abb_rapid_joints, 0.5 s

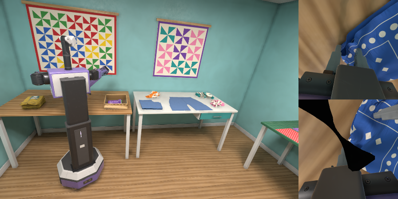R joints 95 48 39 124 52 41 139, 332 -154 19, 2 25 -97, 91 39 12, 4. L joints 83 3 60 90 64 74 -83, 368 -42 21, -5 5 -100, 47 -88 -7, 33. Torso joints 837. Base. Camera -1505 260 881, 70 -59 -39, -61 -79 9
T_ROB_R: MoveAbsJ [94.5,48.5,39.2,123.6,51.8,41.0,138.9], vmax, fine, tool0;
T_ROB_R: g_MoveTo 3.6;
T_ROB_L: MoveAbsJ [82.9,2.6,59.8,89.9,64.3,74.0,-82.5], vmax, fine, tool0;
T_ROB_L: g_MoveTo 32.7;
Set_torso [836.9];
Set_base [0.0,0.0,0.0];

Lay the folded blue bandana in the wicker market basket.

T_ROB_R: MoveAbsJ [94.4,48.3,39.2,123.4,52.0,40.9,138.8], vmax, fine, tool0;
T_ROB_R: g_MoveTo 0.0;
T_ROB_L: MoveAbsJ [83.9,4.6,59.5,93.0,63.7,73.9,-81.4], vmax, fine, tool0;
T_ROB_L: g_MoveTo 42.7;
